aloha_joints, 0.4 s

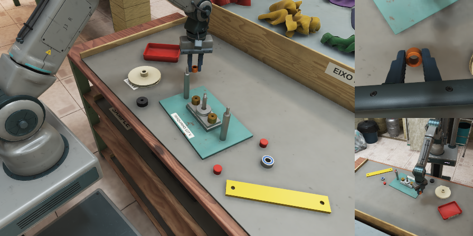R joints -1 44 -6 83 5 53 123, 653 -26 92, 0 0 -100, -77 63 0, 24. Torso joints 494. Base. Camera 15 -579 661, 50 51 -70, 71 -70 0
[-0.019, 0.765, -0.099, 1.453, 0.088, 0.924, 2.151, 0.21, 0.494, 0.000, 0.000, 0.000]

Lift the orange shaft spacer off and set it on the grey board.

[-0.060, 0.882, -0.111, 1.398, 0.118, 0.859, 2.230, 0.00, 0.494, 0.000, 0.000, 0.000]
